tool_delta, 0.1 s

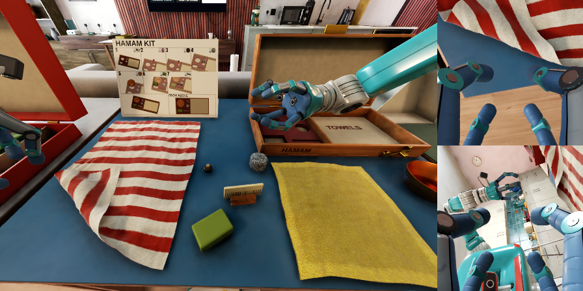R 89 143 281, -97 0 -25, 22 46 -86, 55, tips 0 -34 123, 34 0 123, 0 35 123, -34 0 123. L -302 159 133, 0 100 0, 85 0 52, 47, tips 0 30 123, 30 0 123, 0 -30 123, -30 0 123. Base. Head -14 42. Camera 324, 0 67 74, 100 0 0

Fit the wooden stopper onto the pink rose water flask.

R495498500500500500501t500500500i500500500m500500500r500500500 L496537511500500500501t500499500i500500500m500500500r500500500 B498500499
